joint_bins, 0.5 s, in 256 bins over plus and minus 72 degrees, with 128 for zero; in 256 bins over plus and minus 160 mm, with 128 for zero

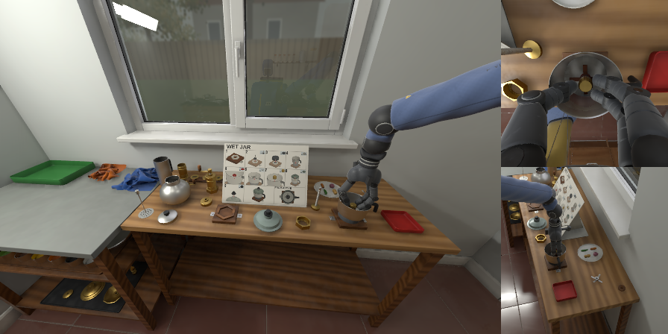R joints -21 133 2 118 -50 24 -114, 600 -541 100, -1 0 -100, -34 -94 0, 25, tips 0 -24 176, 15 23 178, -15 23 178. Torso joints 525. Base. Camera 143 -23 577, 86 -15 -49, -17 -98 0

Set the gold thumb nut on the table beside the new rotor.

127 121 136 127 118 125 218 45 128 127 128 128 128 128 128 128 128 128 128 128 128
